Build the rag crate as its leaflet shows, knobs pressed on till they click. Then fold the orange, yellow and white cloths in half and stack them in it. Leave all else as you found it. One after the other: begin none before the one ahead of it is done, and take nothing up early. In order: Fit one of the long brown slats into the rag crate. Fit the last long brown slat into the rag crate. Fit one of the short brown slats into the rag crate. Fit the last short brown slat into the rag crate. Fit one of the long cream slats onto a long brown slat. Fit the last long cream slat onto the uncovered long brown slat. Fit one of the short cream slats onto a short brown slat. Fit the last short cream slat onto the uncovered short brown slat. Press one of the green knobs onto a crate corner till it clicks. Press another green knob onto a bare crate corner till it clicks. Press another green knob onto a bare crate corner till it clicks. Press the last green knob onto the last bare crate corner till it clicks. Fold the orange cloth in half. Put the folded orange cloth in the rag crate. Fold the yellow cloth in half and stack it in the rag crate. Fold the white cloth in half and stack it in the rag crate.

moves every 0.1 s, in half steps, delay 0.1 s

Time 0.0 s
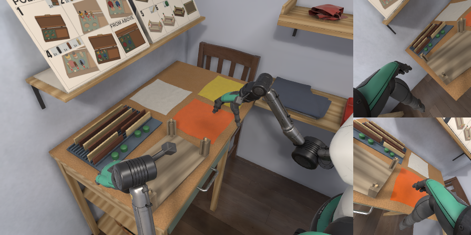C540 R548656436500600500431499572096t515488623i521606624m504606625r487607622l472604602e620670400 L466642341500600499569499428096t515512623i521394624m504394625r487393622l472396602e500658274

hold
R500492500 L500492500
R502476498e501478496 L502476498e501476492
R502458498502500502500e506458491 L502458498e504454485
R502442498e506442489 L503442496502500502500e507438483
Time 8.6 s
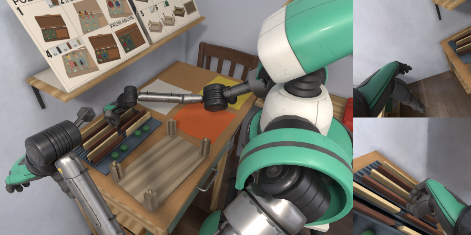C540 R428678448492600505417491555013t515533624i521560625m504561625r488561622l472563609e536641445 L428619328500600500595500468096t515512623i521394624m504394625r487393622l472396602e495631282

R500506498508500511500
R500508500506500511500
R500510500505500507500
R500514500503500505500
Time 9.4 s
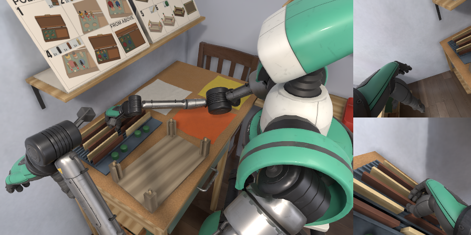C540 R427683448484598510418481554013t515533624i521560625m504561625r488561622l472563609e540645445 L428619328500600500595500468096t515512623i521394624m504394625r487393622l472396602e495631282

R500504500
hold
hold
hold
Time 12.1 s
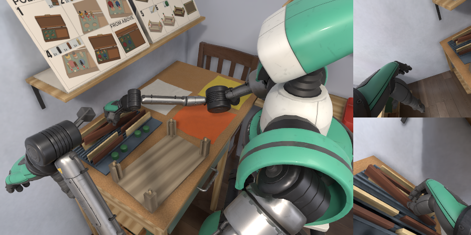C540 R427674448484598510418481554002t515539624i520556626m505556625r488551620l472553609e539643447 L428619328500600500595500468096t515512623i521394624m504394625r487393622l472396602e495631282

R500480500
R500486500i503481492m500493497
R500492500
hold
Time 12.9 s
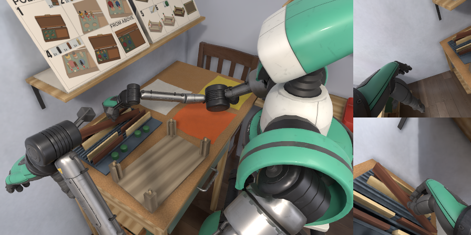C540 R427670448485598510418481554002t515539624i516557625m503555625r488551620l472553609e538642447 L428619328500600500595500468096t515512623i521394624m504394625r487393622l472396602e495631282

Rr500507500l500505500
Rr500508501l501506500
Ri500483493m501492496r499509501l501506500
Rl500507500
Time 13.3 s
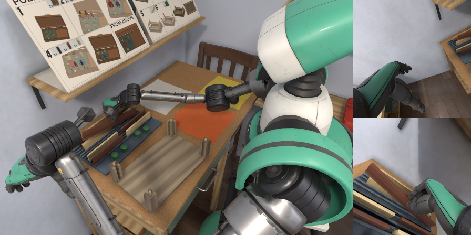C540 R427670448485598510418481554002t516540624i521557626m503556625r488561621l473560609e538642447 L428619328500600500595500468096t515512623i521394624m504394625r487393622l472396602e495631282

Rm501491495l499506500
hold
hold
hold
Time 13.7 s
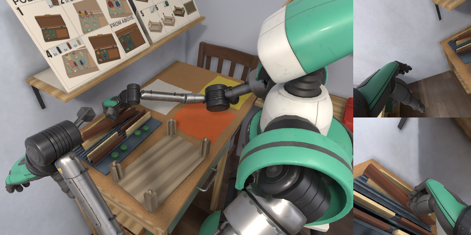C540 R427670448485598510418481554002t516540624i521557626m504556625r487566621l472567609e538642447 L428619328500600500595500468096t515512623i521394624m504394625r487393622l472396602e495631282

hold
R500500498502500498500
R500502498
R500504498505498497500
R502506498507498495500
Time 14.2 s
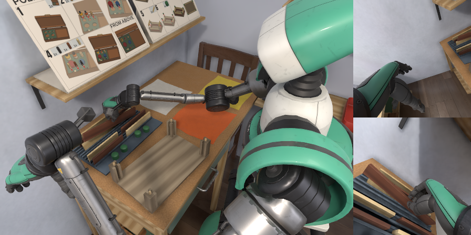C540 R427670448486598512417482553002t516540624i521557626m504556625r487566621l472567609e538642446 L428619328500600500595500468096t515512623i521394624m504394625r487393622l472396602e495631282

R500506498507498495500
R500506498507498495500
R500506498509498495500
R501506496509500495500
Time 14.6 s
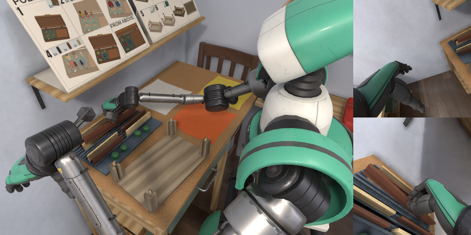C540 R427672448489598517416482551002t516540624i521557626m504556625r487566621l472567609e537641446 L428619328500600500595500468096t515512623i521394624m504394625r487393622l472396602e495631282

R501508496509500495500
R502508498509498493500
R502508498509498493500
R500510498507498495500
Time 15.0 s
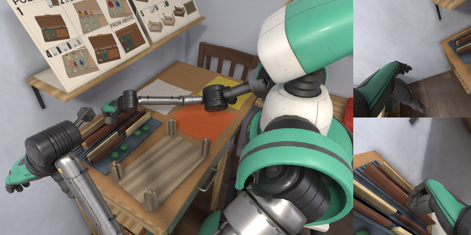C540 R428674448493597523415482549002t516540624i521557626m504556625r487566621l472567609e535641444 L428619328500600500595500468096t515512623i521394624m504394625r487393622l472396602e495631282

R500514498
R500516498
R502516498
R502512500
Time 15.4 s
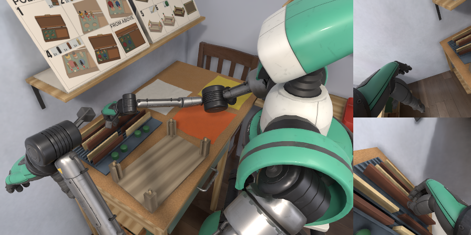C540 R428677447494597525414482549002t516540624i521557626m504556625r487566621l472567609e535641443 L428619328500600500595500468096t515512623i521394624m504394625r487393622l472396602e495631282

R500508500
R500504500
R500502500
hold
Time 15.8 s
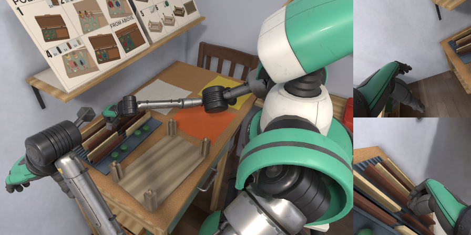C540 R428678447494597525414482549002t516540624i521557626m504556625r487566621l472567609e535641443 L428619328500600500595500468096t515512623i521394624m504394625r487393622l472396602e495631282

hold
R502492500e497494506
R500486500502500500500e497492508
R500478500
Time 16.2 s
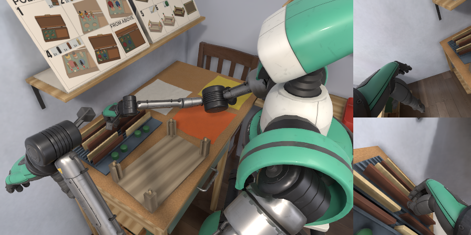C540 R428677448494597525415482549002t516540624i521557626m504556625r487566621l472567609e535641444 L428619328500600500595500468096t515512623i521394624m504394625r487393622l472396602e495630282

R500476498
R500466500500502500500
R500462498
R505458493
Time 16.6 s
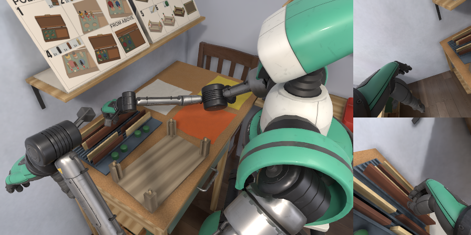C540 R428671447494596526415481549002t516540624i521557626m504556625r487566621l472567609e534639445 L428619328500600500595500468096t515512623i521394624m504394625r487393622l472396602e495630282

R514462488
R527464480502502498500
R539470470502504498500
R547472461500506500500
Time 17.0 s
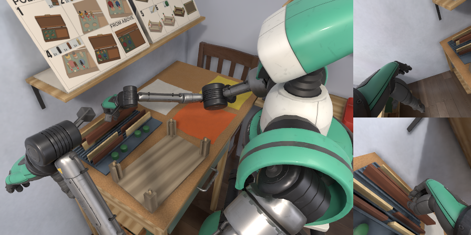C540 R433664443495596527416481550002t516540624i521557626m504556625r487566621l472567609e536640446 L428619328500600500595500468096t515512623i521394624m504394625r487393622l472396602e495630282

R551474460
R551476458500504498500
R551476458500504498500
R552476456500506498500e508510499
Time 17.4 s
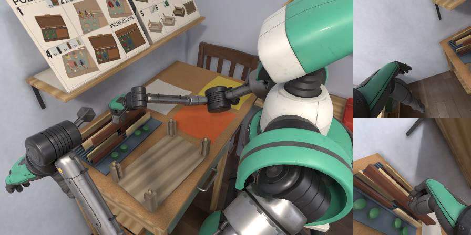C540 R443659435495596526417481553002t516540624i521557626m504556625r487566621l472567609e539644445 L428619328500600500595500468096t515512623i521394624m504394625r487393622l472396602e495630282

R553478458500506500500
R553484458
R553488458500504498500
R553492458500504498500
